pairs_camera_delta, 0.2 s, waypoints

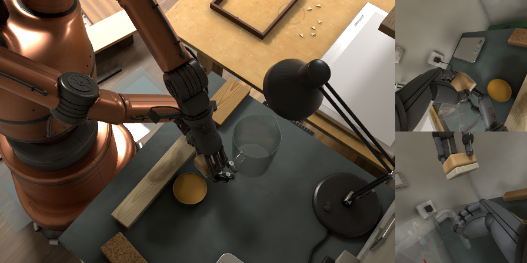R 83 100 1401, 86 50 -7, -45 69 -57, 5, tips 13 29 104, 17 49 105, 3 45 106, -10 43 102. L 9 48 1294, -8 31 95, -56 -80 22, 42, tips 16 -37 103, 17 -92 103, 3 -91 106, -11 -89 102. Camera 2282, 1 -46 -89

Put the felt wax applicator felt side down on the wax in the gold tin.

R: position x=+0 y=+0 z=+0 grip=-5 thumb thumb_x=-1 thumb_y=+14 thumb_z=-5 index index_x=+0 index_y=-6 index_z=-2 middle middle_x=+1 middle_y=-7 middle_z=-4 ring ring_x=+0 ring_y=-1 ring_z=+0 | L: position x=-29 y=+33 z=+11 rotation rx=+1.6 ry=+2.8 rz=+8.7 grip=-15 thumb thumb_x=+0 thumb_y=-24 thumb_z=-14 index index_x=+0 index_y=+8 index_z=+3 middle middle_x=+0 middle_y=+11 middle_z=+2 ring ring_x=+2 ring_y=+11 ring_z=+2
